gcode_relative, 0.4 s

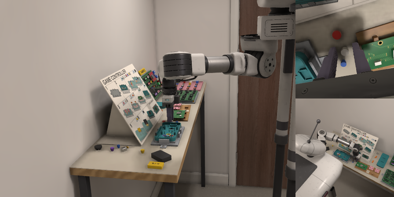R 611 -101 22, 0 0 -100, -1 -100 0, 29. Base. Camera 328 1249 483, 27 -93 -25, -96 -26 -6

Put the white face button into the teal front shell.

G91 G1 X0.0 Y0.0 Z0.0 A0.0 B0.0 C0.0 S15.2
